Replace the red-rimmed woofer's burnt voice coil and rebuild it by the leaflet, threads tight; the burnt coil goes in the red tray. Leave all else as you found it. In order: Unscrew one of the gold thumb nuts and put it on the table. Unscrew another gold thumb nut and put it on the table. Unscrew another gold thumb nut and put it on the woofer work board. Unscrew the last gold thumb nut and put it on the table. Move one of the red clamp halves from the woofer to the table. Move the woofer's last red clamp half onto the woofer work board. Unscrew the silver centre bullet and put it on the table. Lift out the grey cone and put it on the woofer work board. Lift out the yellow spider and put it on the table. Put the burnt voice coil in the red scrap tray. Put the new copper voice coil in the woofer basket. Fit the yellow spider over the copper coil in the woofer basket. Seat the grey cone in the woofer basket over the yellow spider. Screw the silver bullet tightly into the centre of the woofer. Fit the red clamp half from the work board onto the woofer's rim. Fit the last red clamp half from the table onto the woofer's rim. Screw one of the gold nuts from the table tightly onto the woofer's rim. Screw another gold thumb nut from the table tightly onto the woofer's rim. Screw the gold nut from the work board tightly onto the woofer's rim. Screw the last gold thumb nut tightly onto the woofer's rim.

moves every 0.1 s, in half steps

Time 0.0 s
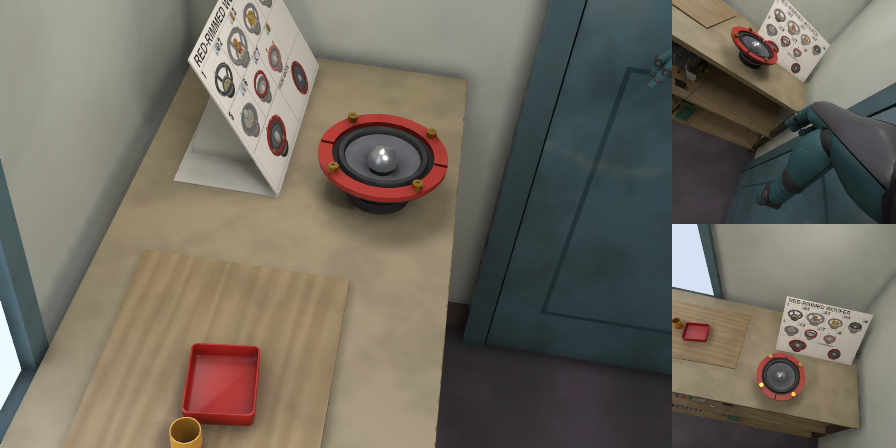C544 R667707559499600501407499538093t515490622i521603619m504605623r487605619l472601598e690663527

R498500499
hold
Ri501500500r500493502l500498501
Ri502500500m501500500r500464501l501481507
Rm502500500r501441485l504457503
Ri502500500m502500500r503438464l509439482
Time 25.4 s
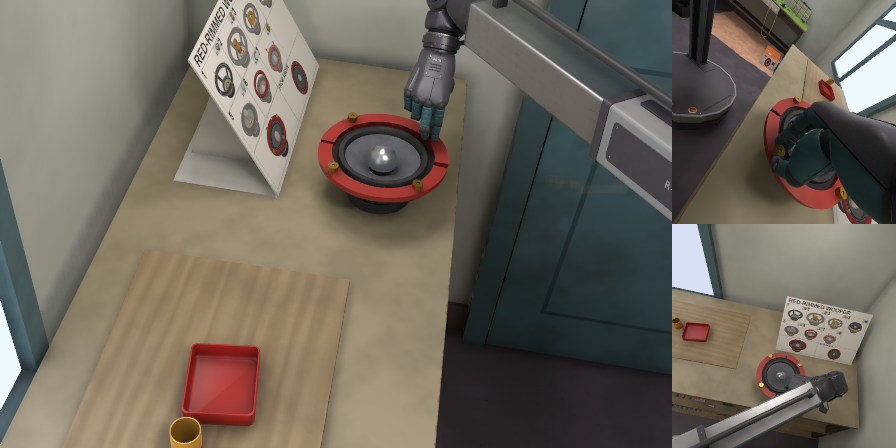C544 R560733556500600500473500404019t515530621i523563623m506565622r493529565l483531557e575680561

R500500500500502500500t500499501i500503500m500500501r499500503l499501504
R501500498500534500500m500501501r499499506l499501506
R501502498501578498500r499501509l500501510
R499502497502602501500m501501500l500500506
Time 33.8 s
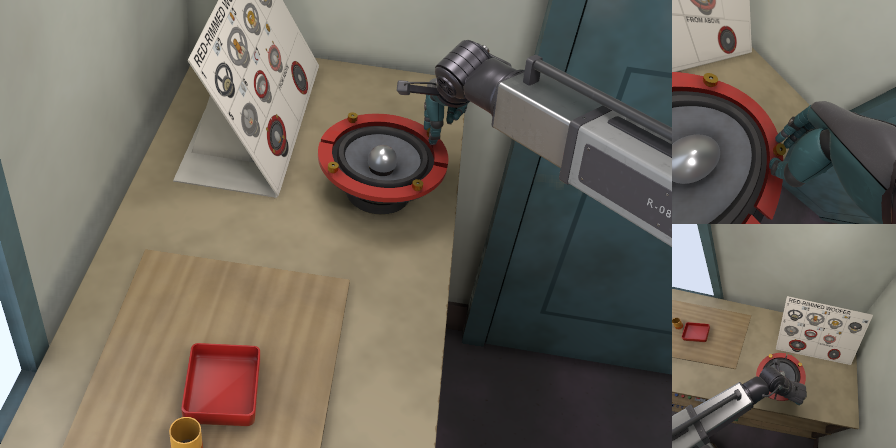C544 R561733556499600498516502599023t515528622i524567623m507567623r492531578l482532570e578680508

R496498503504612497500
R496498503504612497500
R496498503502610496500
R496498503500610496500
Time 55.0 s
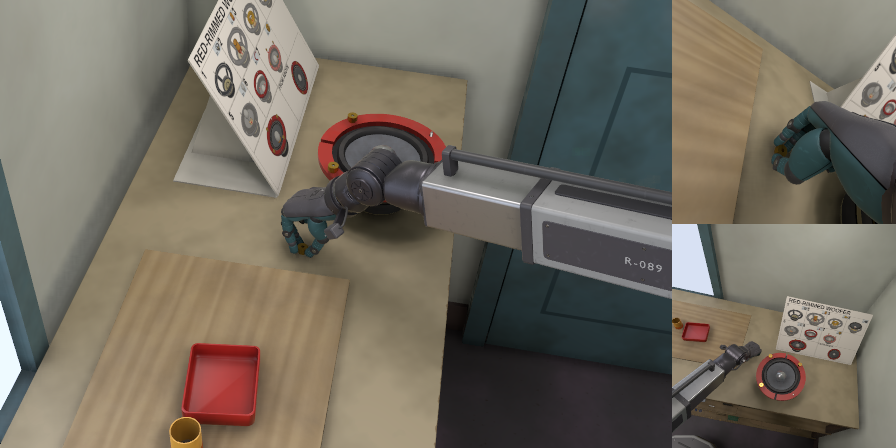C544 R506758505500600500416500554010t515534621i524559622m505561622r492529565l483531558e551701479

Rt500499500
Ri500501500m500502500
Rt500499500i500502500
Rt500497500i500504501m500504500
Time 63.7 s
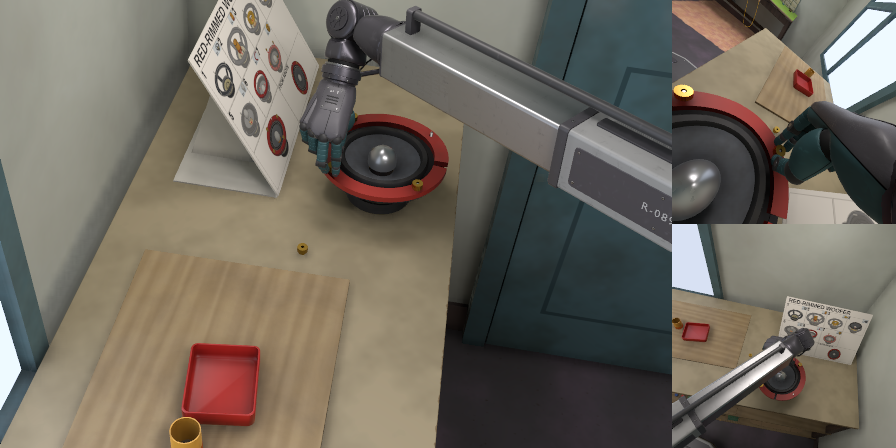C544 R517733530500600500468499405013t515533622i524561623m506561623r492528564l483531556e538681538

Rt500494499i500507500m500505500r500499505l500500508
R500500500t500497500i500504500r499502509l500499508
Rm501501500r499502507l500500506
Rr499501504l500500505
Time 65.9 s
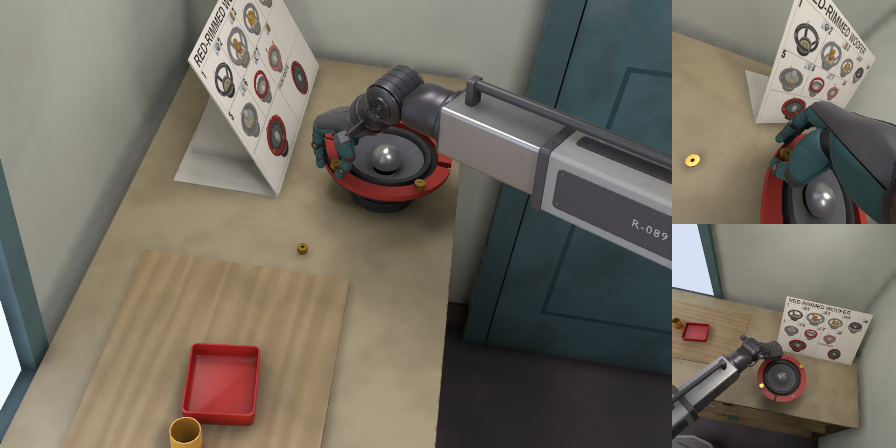C544 R516733529500600498445501584026t515528622i524566623m509574624r492531578l482532570e555680494

R503498504504610497500m497488497
R503498504504610497500m497489497
R500498504504610497500m498493498
R497498501503610499500m500501500
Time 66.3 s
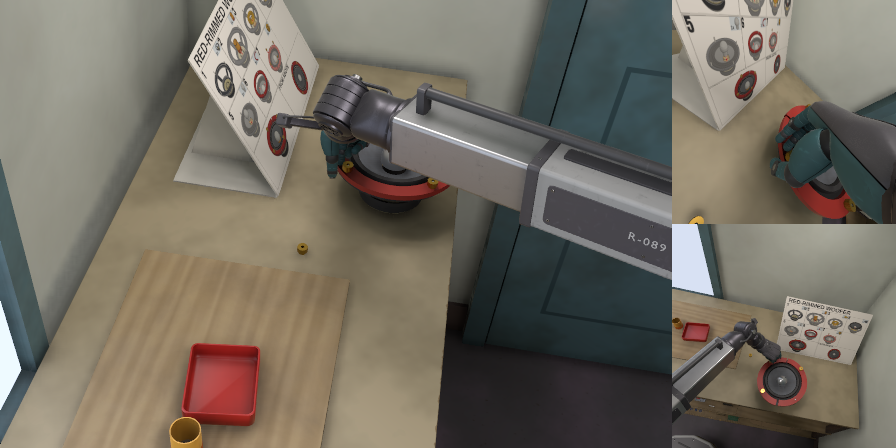C544 R517733530499600499524501597021t515528622i524566623m505562622r492531578l482532570e537680487

R496498500501612498500m501504501
R497500501501612498500m501504501
R497500501499610497500
R498500499499610497500
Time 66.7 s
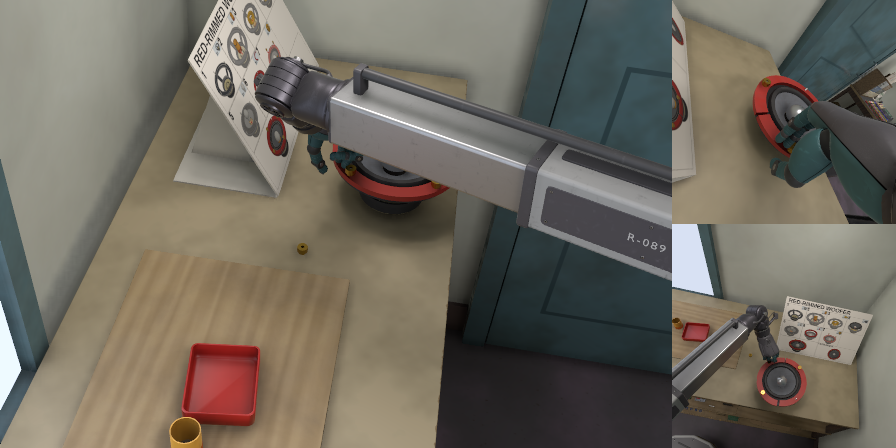C544 R517733530499600500583501555023t515529622i524566623m507568623r492531578l482532570e517680497

R498500499499580497500
R498500499499536497500m499498500
hold
hold
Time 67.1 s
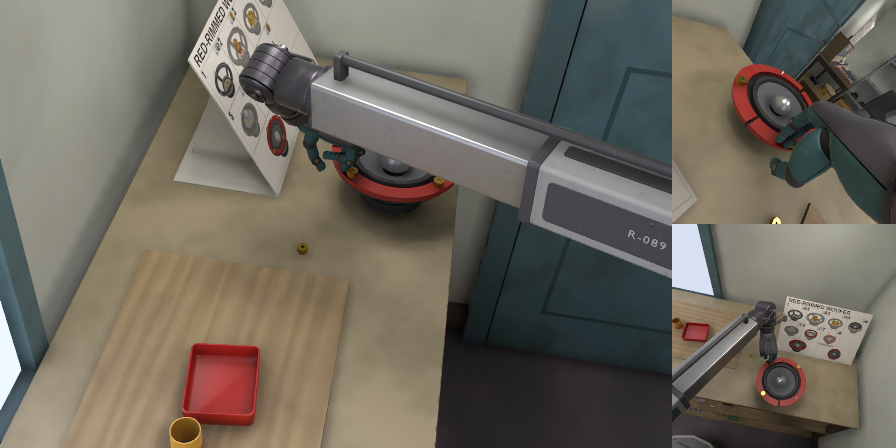C544 R516733530501600501598499521023t515529622i524566623m507567623r492531578l482532570e510681505

Rm499499500
hold
Rm499500500
hold
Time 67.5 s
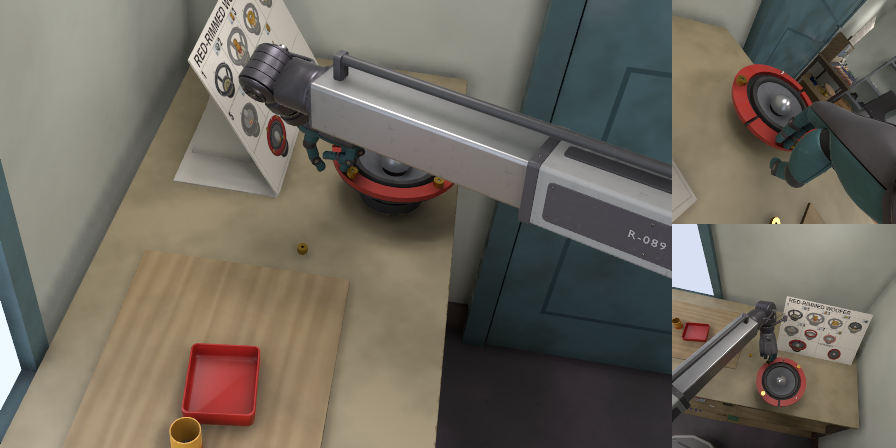C544 R516733530501600500598499521022t515529622i524566623m506566623r492531578l482532570e510681505

Rm499501500
hold
hold
R500490500t500499500i500501500m499503500
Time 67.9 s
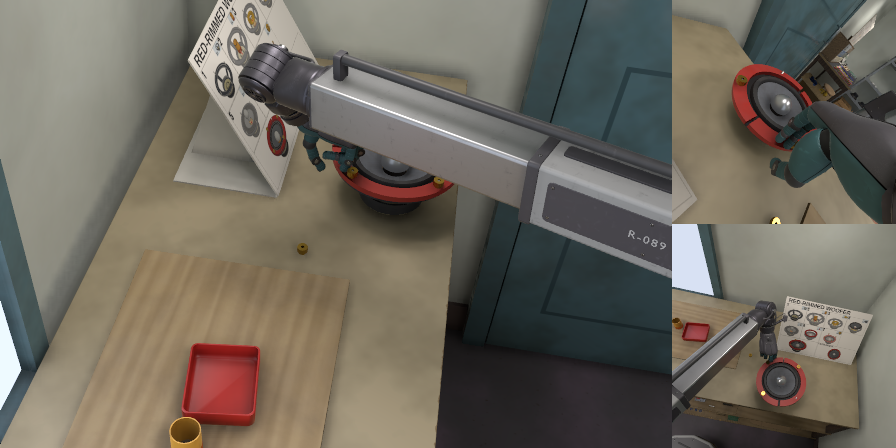C544 R516733530501600500598499521022t515529622i524566623m506566623r492531578l482532570e510681505

R500478500
R500474500
R500478500m501501500
R499488502m501500500
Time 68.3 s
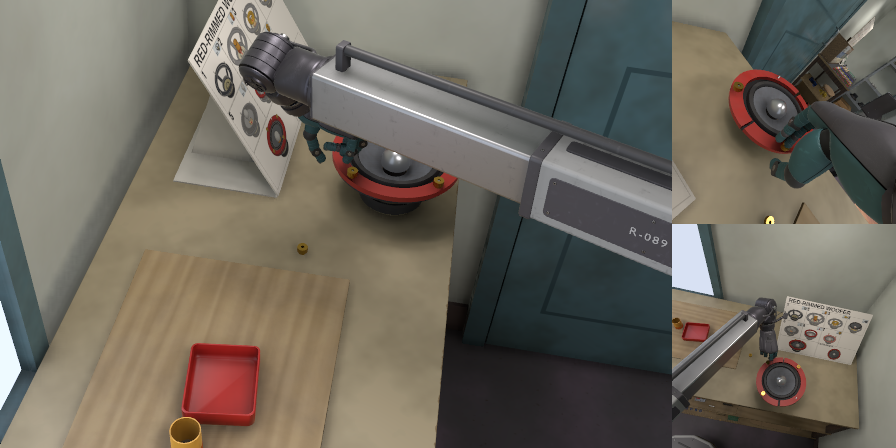C544 R516728530501600500598499522025t515528622i524567623m506568623r492531578l482532570e510676505

R499496502m501499500
hold
hold
B497500500
B491500500
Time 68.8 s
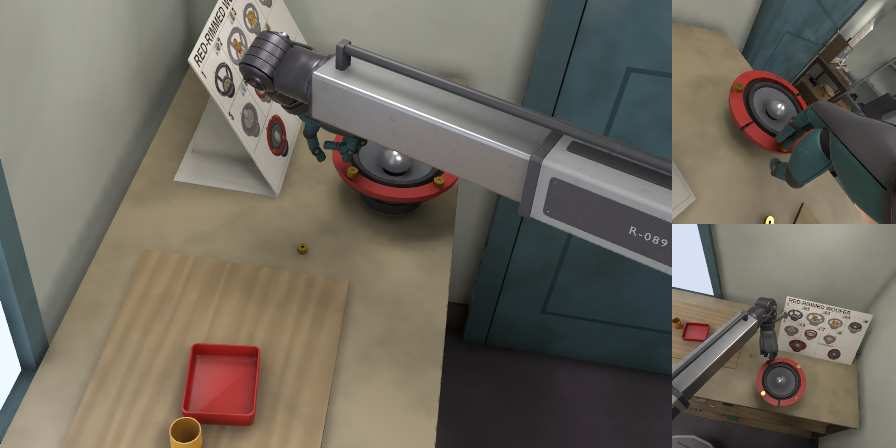C544 R516728530501600500598499522025t515528622i524567623m506568623r492531578l482532570e511676505

B487500500
B490500500
hold
hold
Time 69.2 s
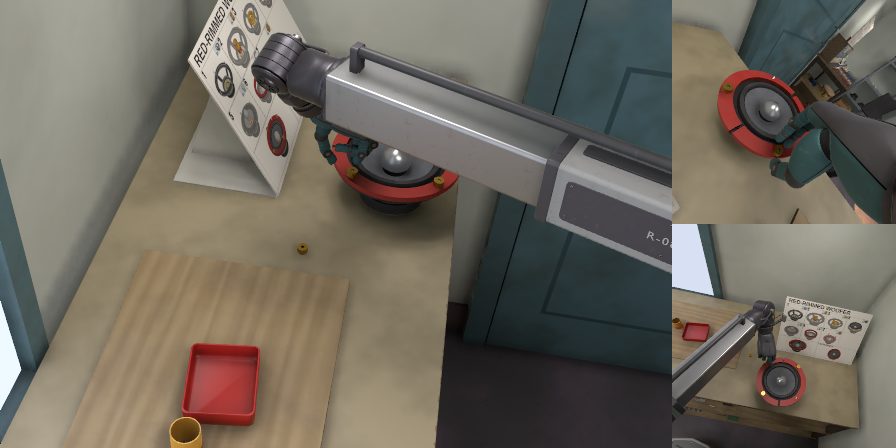C544 R521727528500600500598500522025t515528622i524567623m506568623r492531578l482532570e514676503

hold
hold
hold
R510500498500506500500
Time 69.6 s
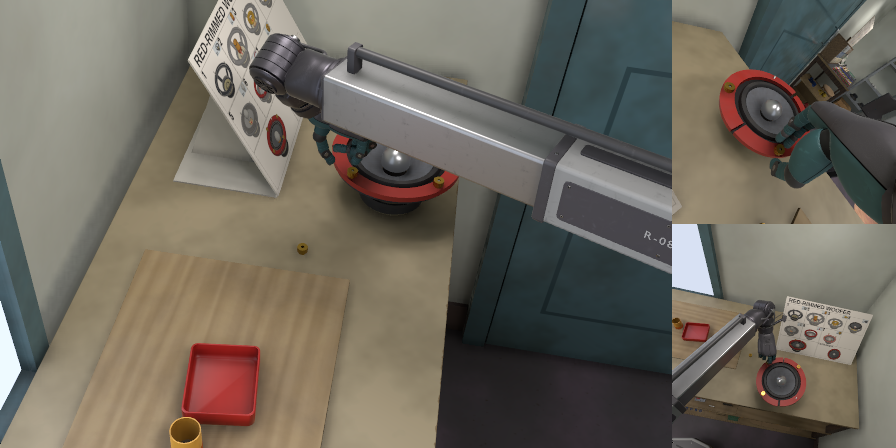C544 R520728528501600500598499522025t515528622i524567623m506568623r492531578l482532570e514676503

R519500493500512500500
R520502494500510500500
R518504495
R510504498500502500500
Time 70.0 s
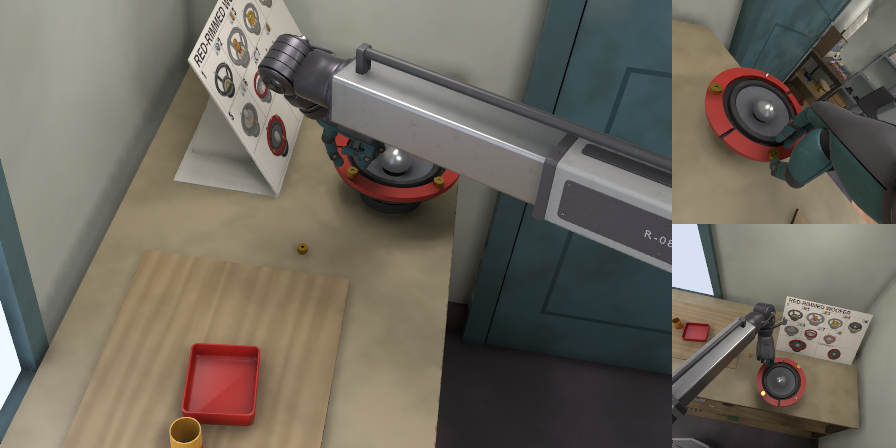C544 R524728527500600500599500516025t515528622i524567623m506568623r492531578l482532570e517676504

hold
hold
hold
R500510500500504500500t501501500
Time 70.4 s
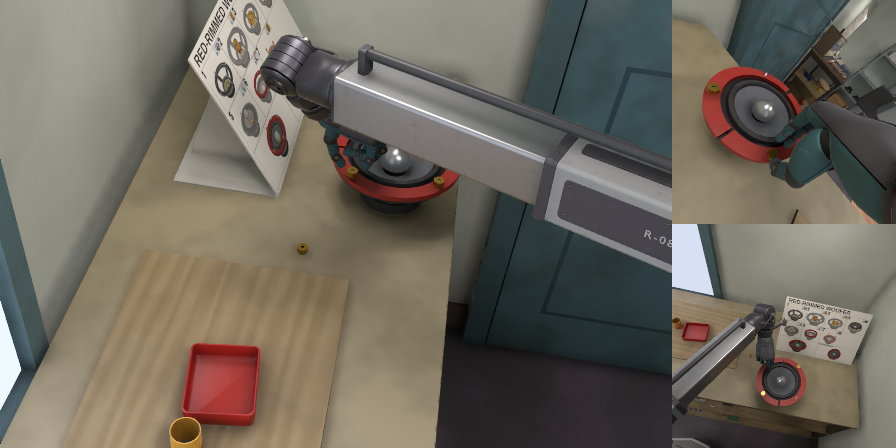C544 R525728527500600500599500515025t515528622i524567623m506568623r492531578l482532570e518677504

R500520500500506500500t501508498i500497499m500496499r500500498l501500499
R497522501500508500500t500502500i500499500m500499500r499500500l501500500
R497518501500506500500t501508498i500497500m500496499r500499498l501500499
R500510500t500496501i500501501m500501501r500500501l500500501
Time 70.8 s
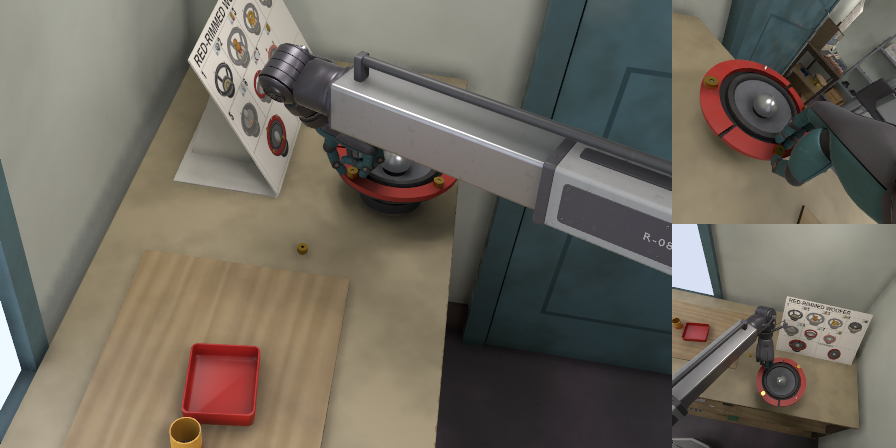C544 R524733527500600501599500510016t516533621i524565623m506565622r491531577l482532569e517680505

hold
Rt499497501i500499500m500500501
Rt500503501i500495500m500496500
Ri500494499m500494500
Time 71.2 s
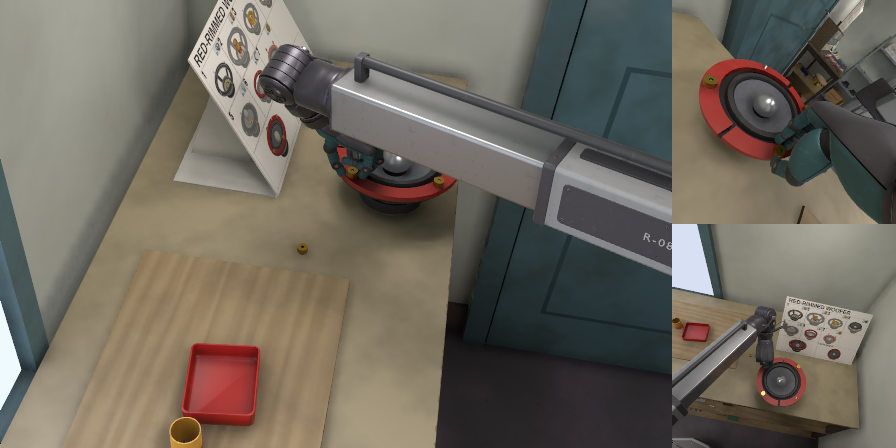C544 R525733527500600501599500510017t515531622i524563623m506563623r492531578l482532570e517681505

Rt500505500i500495499m500495500
Rt500502499i500499500m500499499r500500499
Rt501508497i499497499m500496498r500499497l501500499
Rt501514495i499494499m500494497r500499496l502499496
Rt501514494i499493498m500493497r500499496
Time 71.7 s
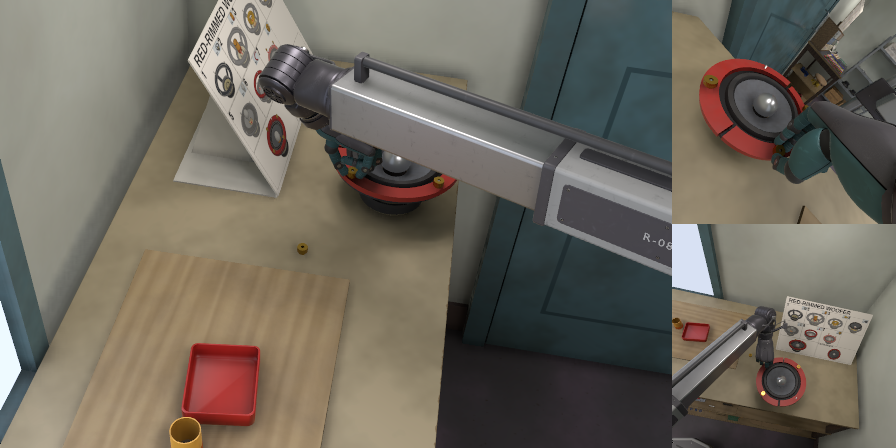C544 R524733527500600501599500510010t515535621i524560622m506560622r492531576l483531568e517681505

R499500502498494499500t501514495i499493498r500499496l502499496
R500500500498456499500t501514495i499492498m499493497r500499496l501499496
R502500501500416500500r500499496l501499496
R502500501500396500500r500499496l501499496
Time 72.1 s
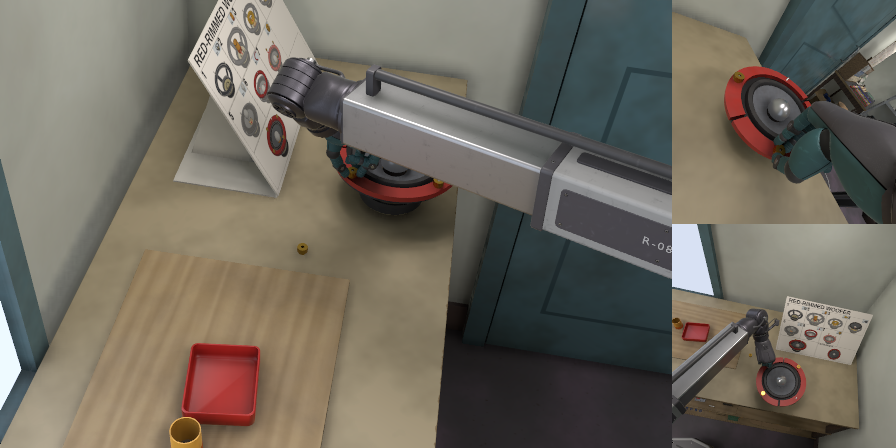C544 R524733527501600500587500550008t515536621i524559622m506559622r492530572l483530563e521681497

R502500501500400500500t502516494i498491498m500492497r500499496l501500496
R500500500500436500500t502518493r500499496
R500500500502476501500r500499496
Rt501516493i498493498m500494497r500499496l500501498
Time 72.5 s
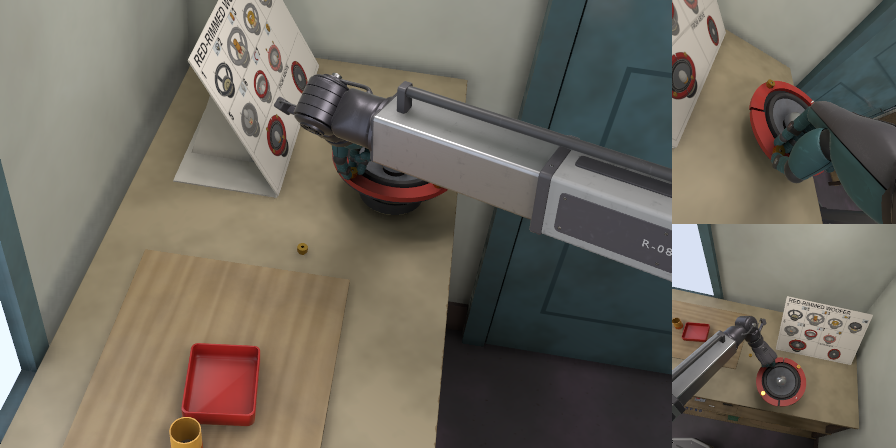C544 R525733527501600500561500579008t516536622i524559622m506558622r492528568l484530559e531680488

Rt500514494i499494498m500495497r500500496
R499500502500494500500t500512495i499495498m500496498
R499500502498454499500r500500497l500500499
R502500501497412501500t501514495i499494498m500494498r500500497
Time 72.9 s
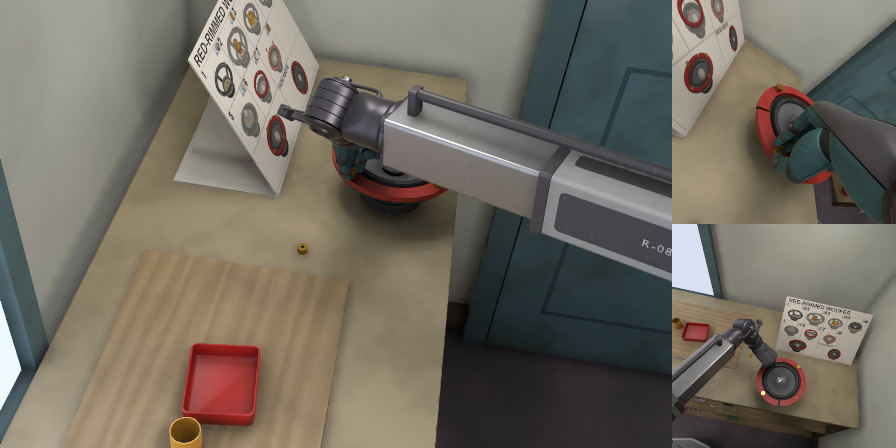C544 R525733527501600500540500592009t515536621i524559622m506559622r492528565l483531557e534680486

R503500499497394501500t502515494
R502502501500390500500t502516494i498492498m500493497
R500502500499388502500t501518492i498490497m499491496
R500502500499390502500i498489497r499501499
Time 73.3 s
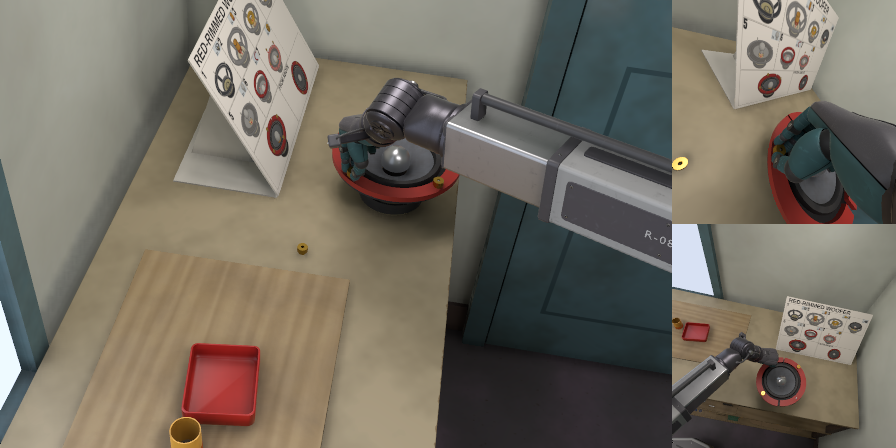C544 R525733526502600499460501592008t516537621i524560622m506559622r492528564l483531556e555680485

R500502500499392502500m499490495
R500502500497394501500
R499502502496392503500
R499502502496390503500t501515494i498490497m501491496
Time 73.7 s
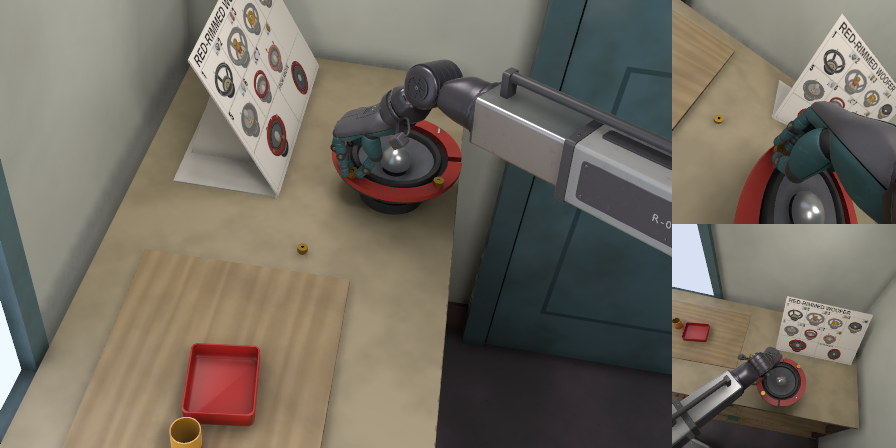C544 R525733527502600501406501534007t515537621i524559622m505559622r492529564l483531556e568680499

R497502501496390503500t501514494i498491497m501492497
R497502501496390500500t501513495i498492498m500493498
R498500499496388500500i498494498m500494498
R498500499496388500500t503518493i498492498m500492497
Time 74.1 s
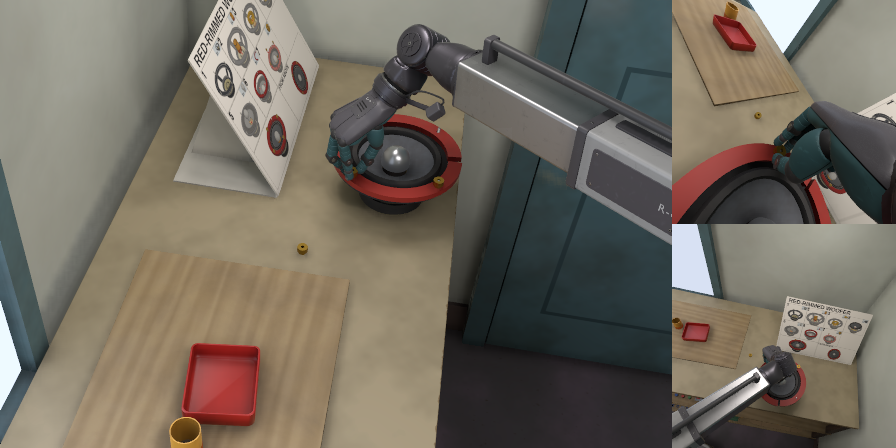C544 R525733527501600502407501463008t515536621i524558622m506559622r492529564l483531556e564680520

R497502501496388500500
R499500502496388498500t502515494i499494498m500494497
R499500502496388498500t502513496i499495499m500495498
R497500501497394496500t501509497i499497499m500496498r500500499
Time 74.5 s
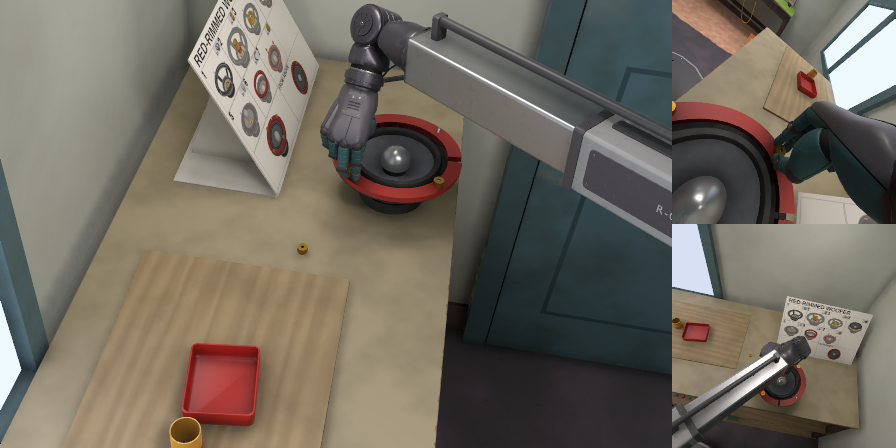C544 R525733527499600501465501406008t515535621i524558622m506559622r492529564l483531556e547680534

R498500499497430496500t500504499i499499500m500498500
R500500500t500500499i499500500m500500501r499500500
Ri500501500m500501500r499500500
R500500500498500499500t500500499r499500500
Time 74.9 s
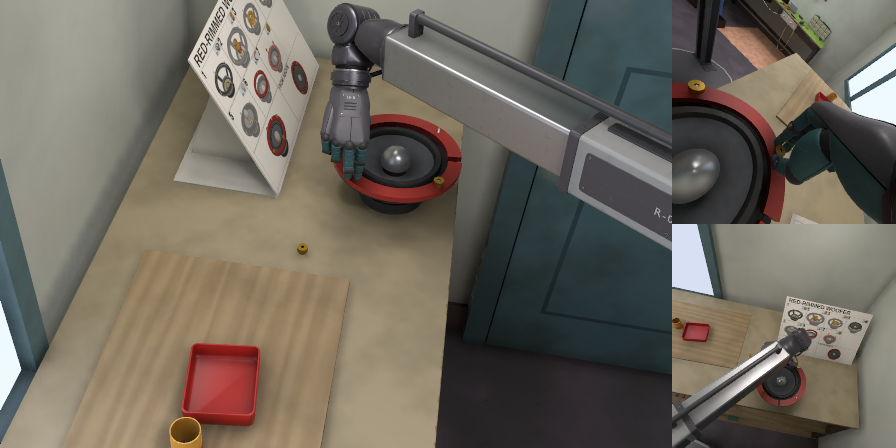C544 R525733527500600500495500400011t515534621i524560622m506559623r492529564l483531556e539680536

Rt500499500i500501500m500502499r500500499
Rt500498500i500502500m500503500
Rt500494500i500507500m500507500r500500503l500500502
Rm500508500l500500509
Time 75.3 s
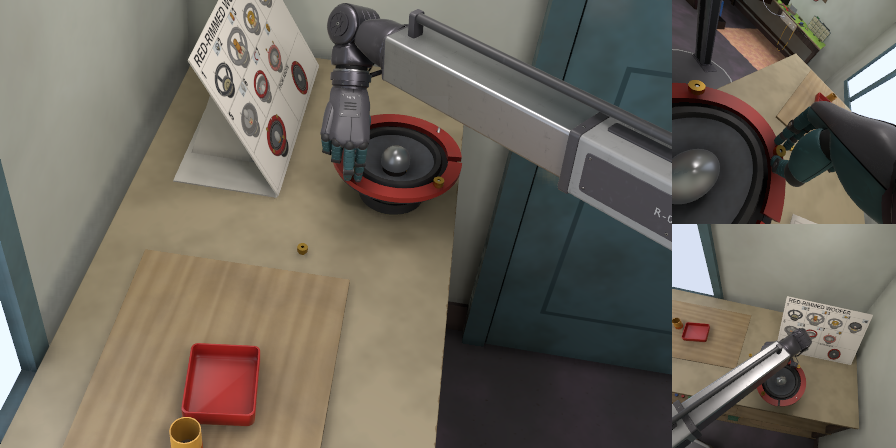C544 R525733527500600500495500400019t515530621i524564623m506565622r492529566l482531557e539681536

Rt500497500i500505500m500504500r500502509l500500507
Rl500501509
Rt500501501r500501505l500501506
Rr500501504l500501505
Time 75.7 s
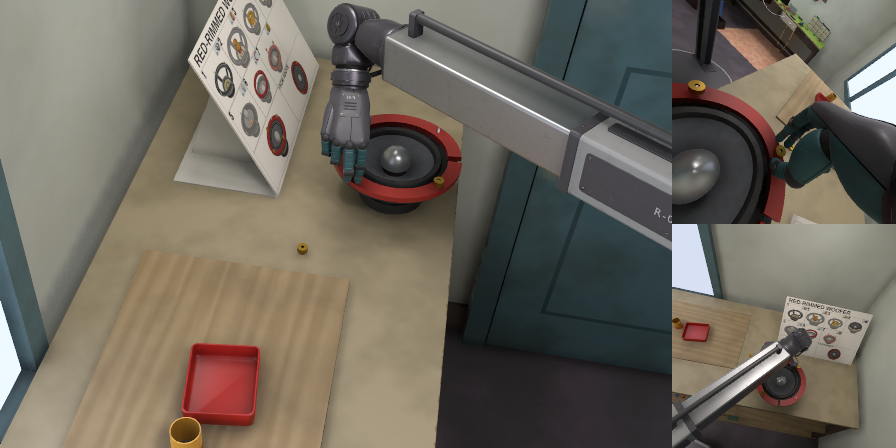C544 R525733527500600500495500400024t515528622i524567623m506567622r492530575l482531567e539681536

Ri500499500l500501503
Rr499501503
R499500502500504500500l500501502
R500502500503540499500l500501502
R500502500503584499500
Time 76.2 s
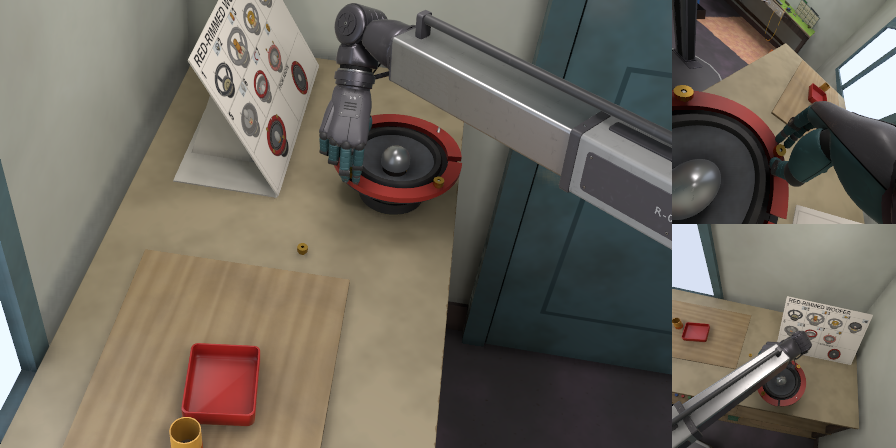C544 R525733527501600501474501403023t515529622i524566623m506567622r491531578l482532570e541680535

R501500498502606501500
R501500498501610503500
R501500498501612503500
R500500500501612503500
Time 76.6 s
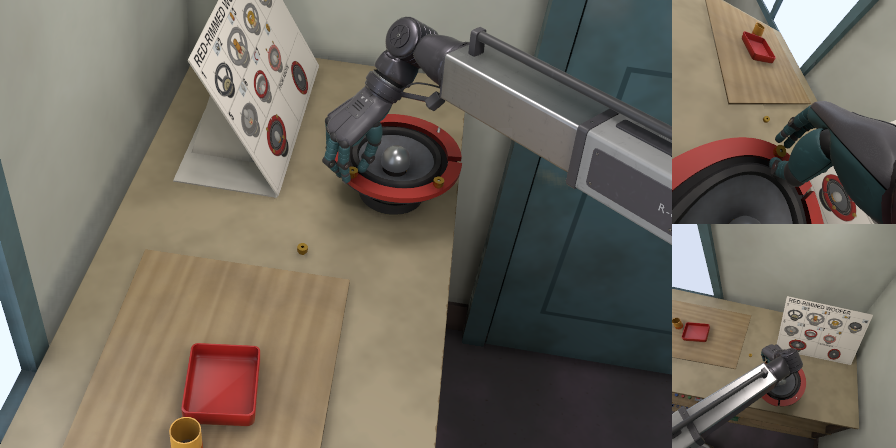C544 R525733527501600500411501454023t515529622i524566623m506567622r491532578l481532570e560680525

R501500498502612501500
R501500498502612501500
R500500500504610502500
R500500500504610500500
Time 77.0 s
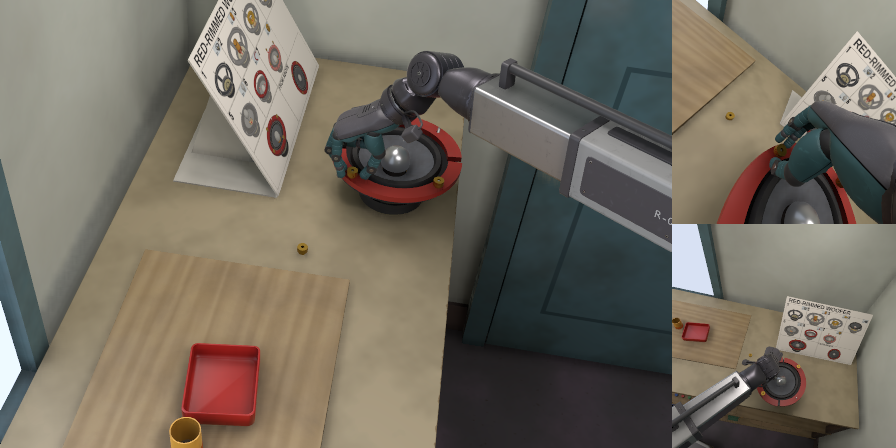C544 R525733527501600499406502535023t515529622i524566623m506567622r491532578l481532570e568680505

R498500499504610500500m500499501
R498498499504608500500
R497498501504608500500
R497500501504610500500
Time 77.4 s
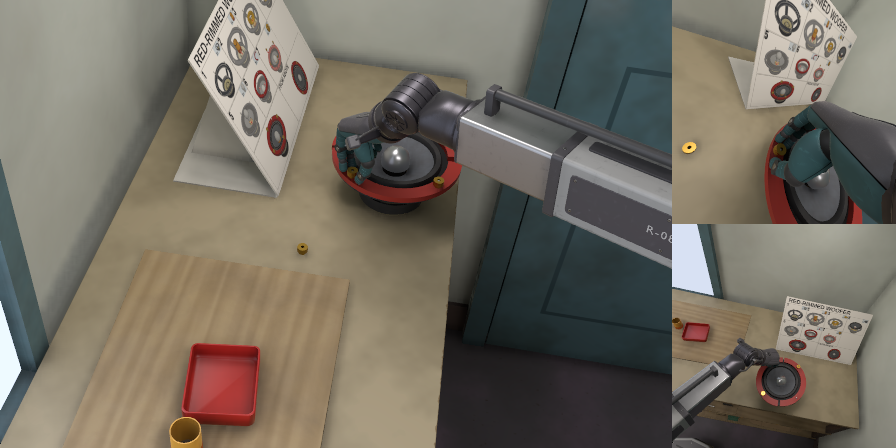C544 R525733526500600498460502592022t515529622i524566623m506566623r491532578l481532570e561680488

R496500503505612498500
R496498503505614498500
R496498503504614497500
R497498501502612496500
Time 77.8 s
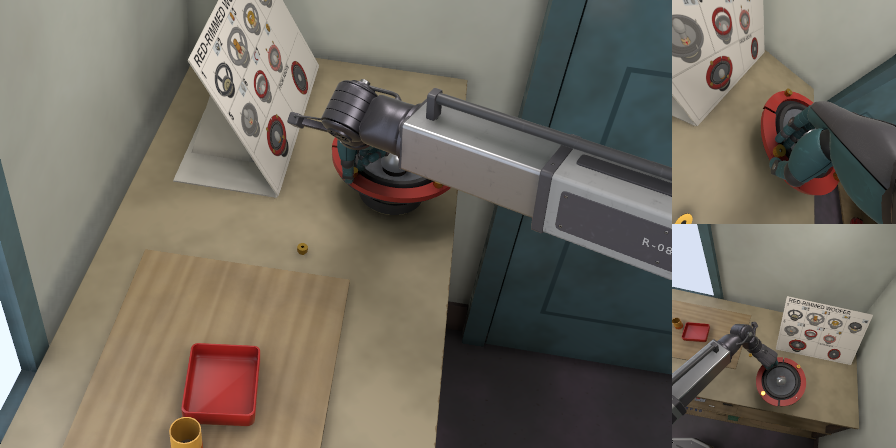C544 R525733527499600499541501591022t515529622i524566623m506566623r491532578l481532570e541680485

R497498501501612498500
R497498501501612498500
R496500503501612498500
R498500504499608497500
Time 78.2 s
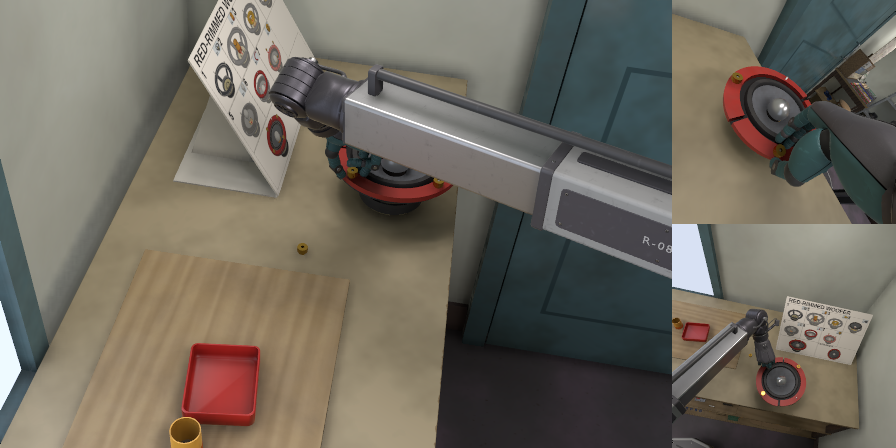C544 R524733527499600501595501530022t515529622i524566623m506566623r491532578l481532570e522680497

R499500502499574497500
R501500503499530497500
hold
hold
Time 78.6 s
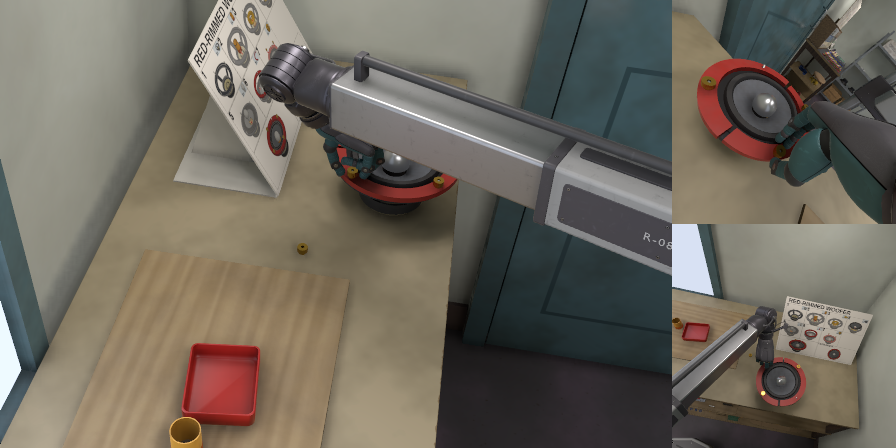C544 R525733527500600501600500508022t515529622i524566623m506566623r491532578l481532570e517681505

Rt500502500m500498500
Rt500505500i500497500m500494500
Rt500506500
Rt500505500i500496500m500495500
Ri500496500m500498500
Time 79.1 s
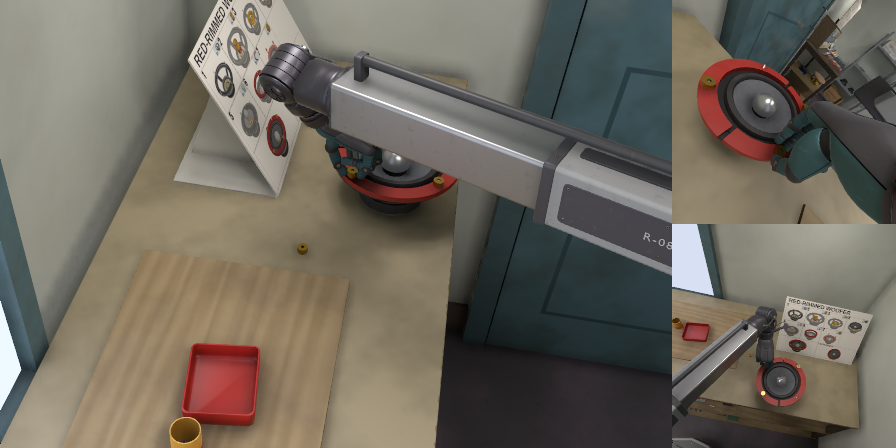C544 R525733527500600500600500508014t515533623i524563623m506561624r491532578l481532570e517681505

Rt500500499i500496499m500499499
Rt500506498i499499500m500495498r500500499l501500500
Rt501515494i499496499m499491496r501499496l501499497
R498498499500496500500t502522491i498492498m499487495l502499496
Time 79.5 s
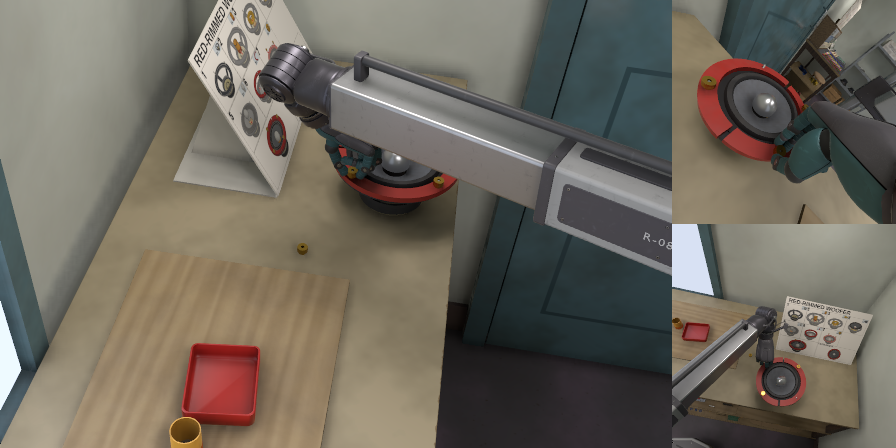C544 R525733527500600500600500508011t515534622i523561622m506560623r491531578l482532569e517681505

R500498500498462499500t502522490m499487494r500499496
R500498500498420499500t502521491i499491497r500499496l502500496
R503498499500396500500r500499496l501500496
R503498499500390500500r500499496
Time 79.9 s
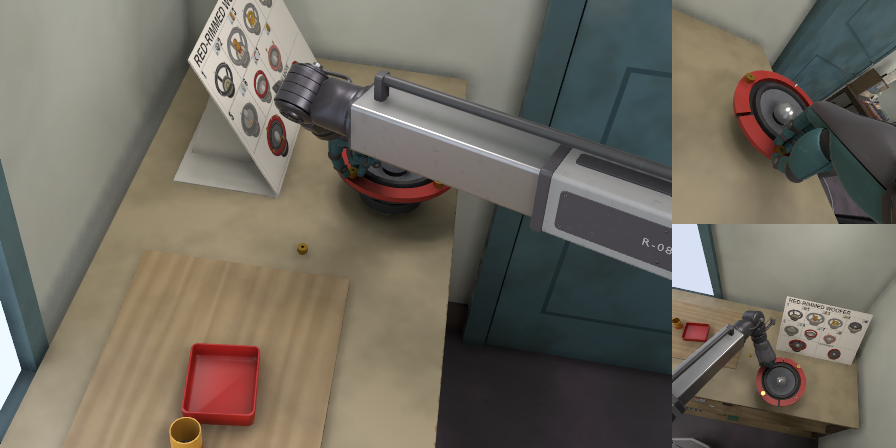C544 R525733527501600499577500564008t516536622i524559622m506559623r492530572l483531563e524680494

R502498501500388500500r500499496l501499496
R502500501499390502500i498492498m500489495r500499496l501500496
R502500501499390502500
R502500501499388502500t501521491r500499496l500500497
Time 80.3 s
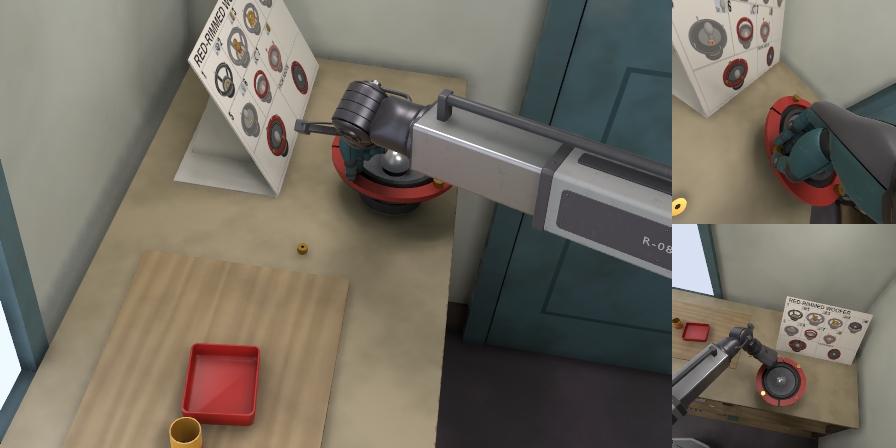C544 R525733526501600499505501600008t516536622i523560622m506559623r492529569l484531559e544680484

R502500501499388502500
R500500500499388502500t500519492r500500496
R499502502499392502500
R499502502498392504500t499516493i499492498m499490496r500500497
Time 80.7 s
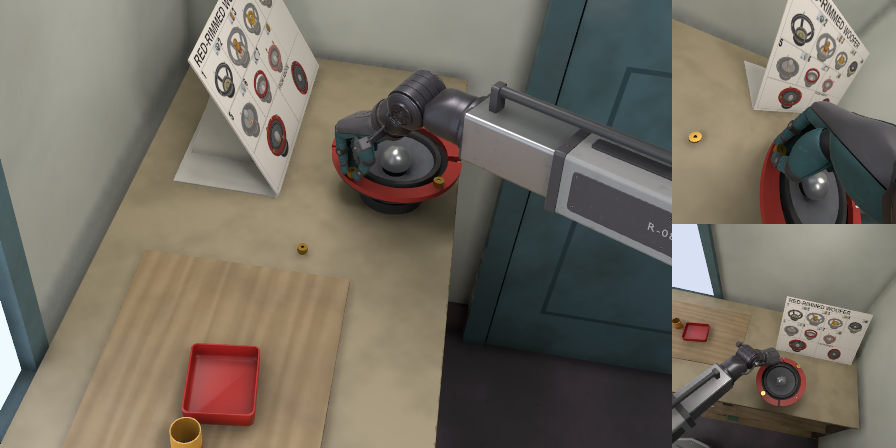C544 R525733527502600500430502572008t516537621i523560622m506559623r492529566l483531557e562679490

R499502502498390504500t500515494i499493498r500500497
R499502502496390503500t500514494m500491496
R499500502496390503500t500512495i499495498m501492496
R499500502496390503500t500513495
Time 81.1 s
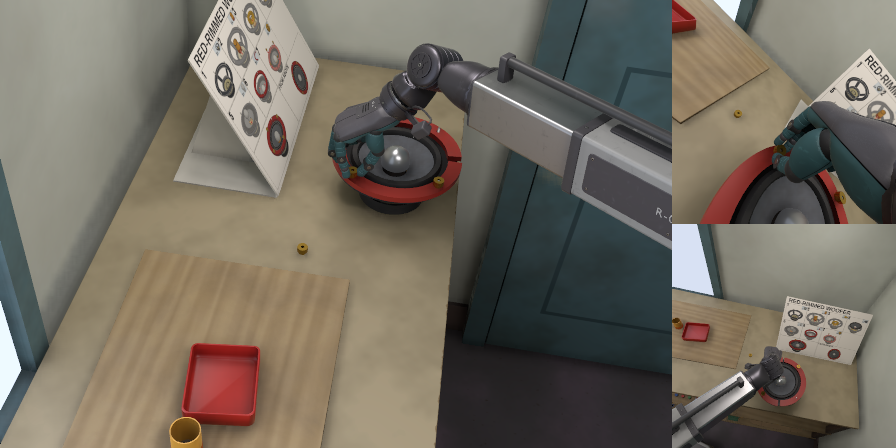C544 R525733527501600501400501507008t515536622i523559622m506560623r492528564l483531557e568680508

R497500501496390500500t501517493i499493498m500489495
R497500501496388500500t502520492i498492498m499488495
R499500502496390500500t502520491
R497500501496388498500
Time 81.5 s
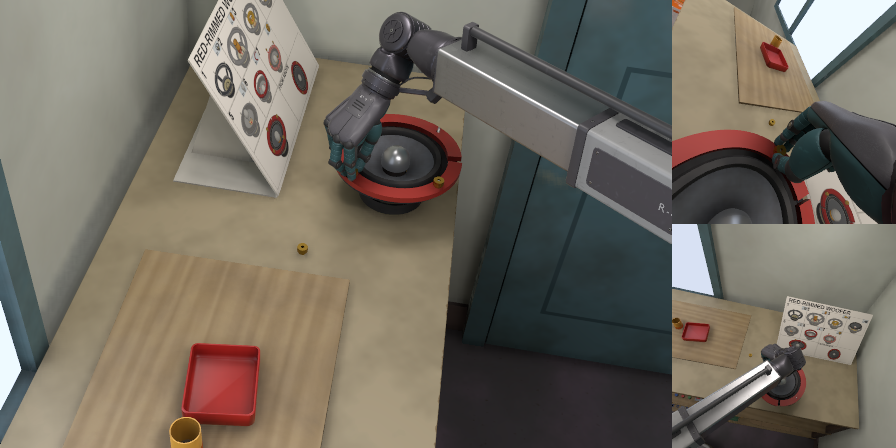C544 R525733527500600501427501431008t515536622i523559622m506560623r492528564l483531557e558680528

R497500501496388498500
R497500501496390498500t502518492m499490496
R497498501496424498500t501508497i500497499m500495498r500500499
R498498499497466496500t499500500i501500500m500501500r500500501l501500500
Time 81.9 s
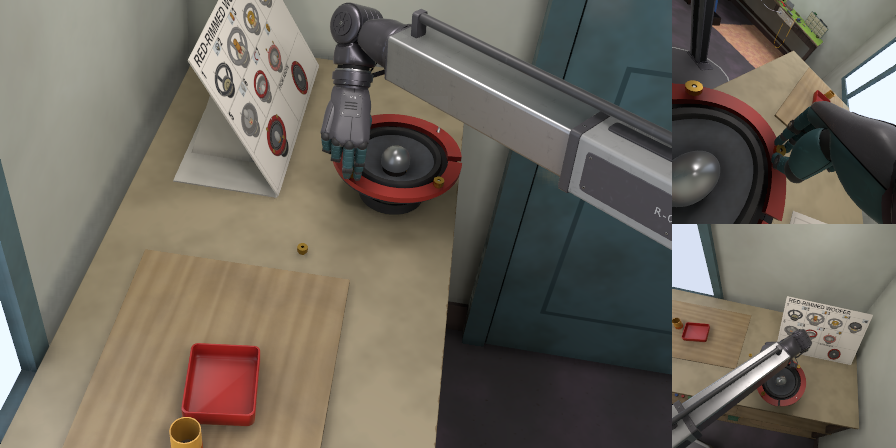C544 R525733527500600500495500400009t516535622i523560622m506559623r492528564l483531557e540680536

Rt499499500i500501500r499500500l499500500
Rm500501500r500500499l499500500
Rt500500499i499501500m500501500r500500499l500500501
Rt500499500i500502500m500502500l501500500
Rt499496500i500504500m500505500
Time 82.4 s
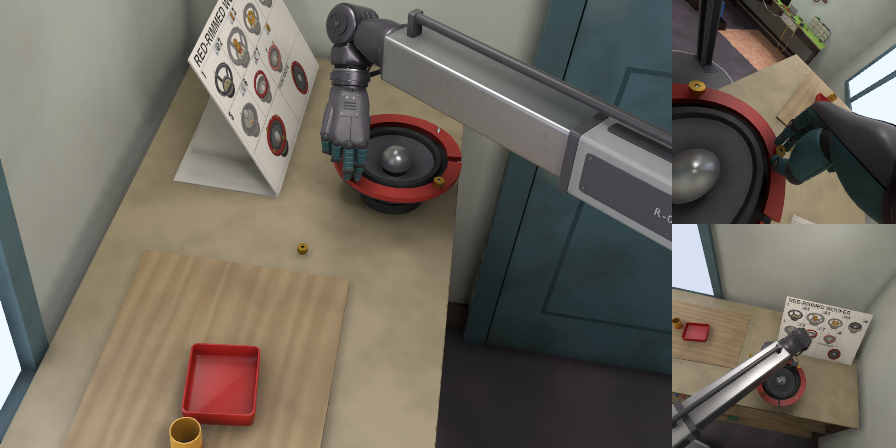C544 R525733527501600500496500400014t515533622i523561622m506561623r492528565l483531557e538680536

Rt499496500
Ri500502500r500500501l500500501
R499500502500502500500t500498500i500501501m500502500r499501505l500501505
R499502502502534501500r499501506l500499507
